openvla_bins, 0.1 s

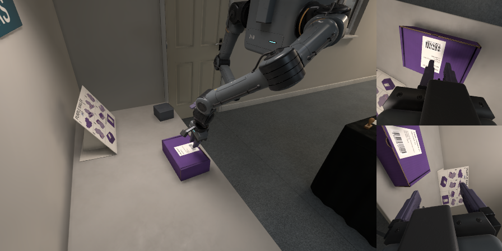R 38 -65 1123, -84 51 -17, -29 -71 -65, 93. L 29 84 986, -17 62 76, 41 75 -52, 25. Base. Camera 760, 2 -84 -55

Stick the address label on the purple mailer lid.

128 128 128 128 128 128 253 132 133 112 127 129 127 176 128 128 128
